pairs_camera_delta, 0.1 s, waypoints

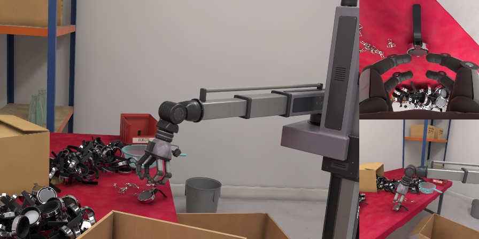R -102 210 1595, -31 95 -3, 66 20 -73, 24, tips 18 -20 130, 18 20 131, -18 20 131, -18 -20 131. Camera 606, 7 -98 -20

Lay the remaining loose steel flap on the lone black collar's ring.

position x=+3 y=-39 z=-8 rotation rx=-0.6 ry=-0.2 rz=+0.0 grip=+1 thumb thumb_x=+0 thumb_y=+0 thumb_z=+1 index index_x=+0 index_y=+0 index_z=+0 middle middle_x=+0 middle_y=+0 middle_z=+0 ring ring_x=+0 ring_y=+0 ring_z=+0
